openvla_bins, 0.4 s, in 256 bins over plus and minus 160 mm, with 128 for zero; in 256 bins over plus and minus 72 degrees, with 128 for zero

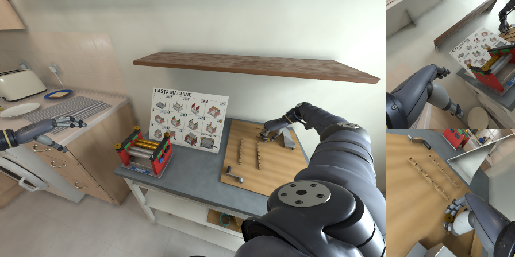R 432 62 752, 0 78 63, -99 -6 8, 20, tips 15 27 125, 24 61 126, 6 64 126, -10 40 66, -21 39 59. L -476 34 518, 35 36 87, -50 85 -15, 96, tips 15 12 123, 21 -106 124, 4 -106 125, -13 -107 122, -28 -104 102. Base. Head -33 39. Camera 545, 0 -78 -63

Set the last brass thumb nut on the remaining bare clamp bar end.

128 128 129 128 128 128 8 129 136 126 127 126 126 128 125 127 128 128 126 129 128 126 128 128 128 128 128 128 255 128 128 128 128 128 128 128 128 128 128 128 128 128 128 128 128 128 128 128 128
